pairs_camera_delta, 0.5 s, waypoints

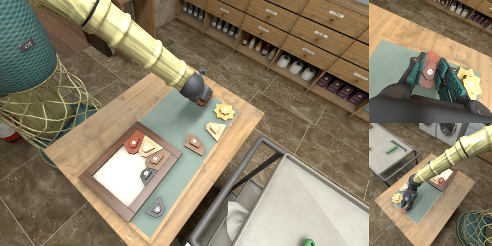R 87 -130 817, 29 -3 96, 84 49 -24, 31. Camera 676, 7 -52 -85

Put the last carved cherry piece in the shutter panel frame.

position x=-2 y=-11 z=-29 rotation rx=-0.2 ry=+2.1 rz=+3.4 grip=-30
